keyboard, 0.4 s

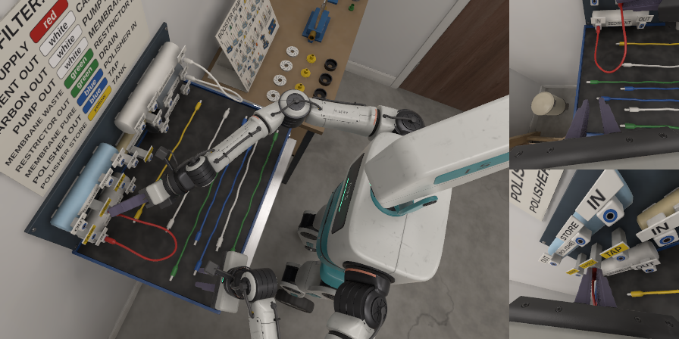R -280 889 229, -86 42 -29, 21 81 55, 11. L -47 941 62, -49 87 10, 19 -1 98, 24. Base. Camera 1030, 9 92 37, 100 -10 0

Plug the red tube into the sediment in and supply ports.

R> d2 z14
